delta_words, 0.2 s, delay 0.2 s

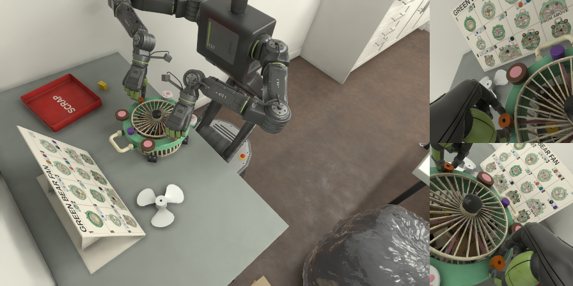R -204 828 830, 0 100 1, -30 1 -96, 10, tips 18 30 124, 15 66 125, 6 44 70, -10 40 63, -21 39 57. L -53 825 656, -1 100 1, 42 0 91, 11, tips 13 -29 124, 15 -65 126, 7 -44 70, -9 -40 63, -21 -40 57. Base. Camera 962, 9 79 60, 99 -12 0

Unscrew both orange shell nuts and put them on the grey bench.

R right 1 near 2 cw 40 close 2t497502500i500500500m500500504r500500503l500500503 L right 1 cw 40 close 3t502497500i500502500m500501503r499500504l501500502 B500500500
